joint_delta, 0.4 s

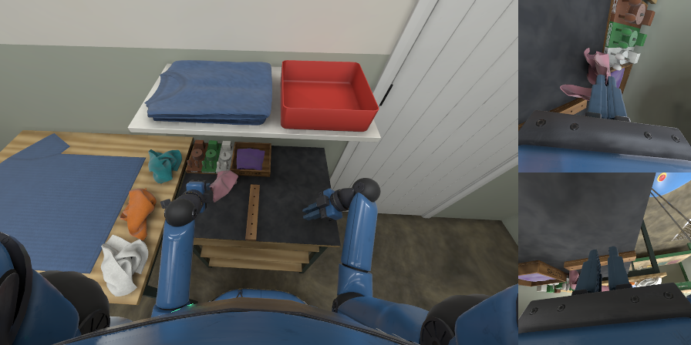R joints 12 2 110 41 -115 -85, 430 -157 89, 0 60 -80, -100 0 0, 15. L joints 0 -15 132 0 -68 -90, 489 217 148, 76 0 -65, 65 0 76, 3. Torso joints 619. Head 3 54. Camera 103 4 794, 58 3 -81, 5 -100 0

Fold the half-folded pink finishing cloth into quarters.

L509481495505486490497 E501500
